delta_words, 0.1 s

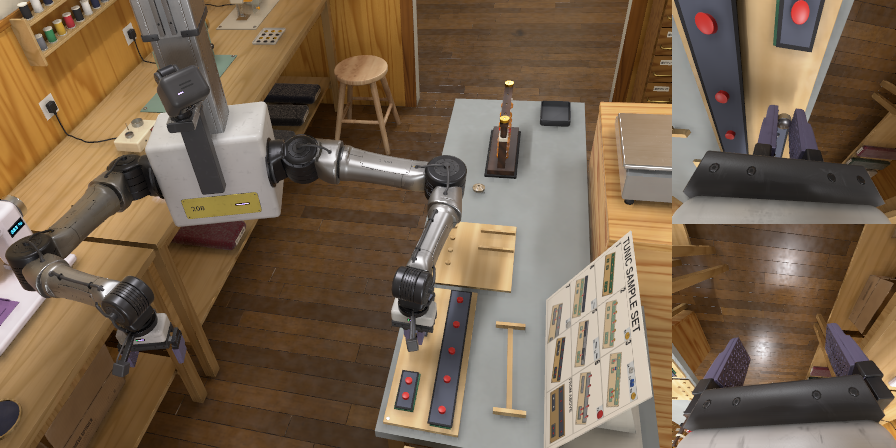R -505 1007 767, 0 100 0, -100 0 -1, 94. L 44 1171 894, 0 100 0, -95 0 30, 17. Base. Camera 1243, -8 66 74, 99 12 0

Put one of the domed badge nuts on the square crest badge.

R right 0 L right 5 away 18 tipaway 1 ccw 21 close 6
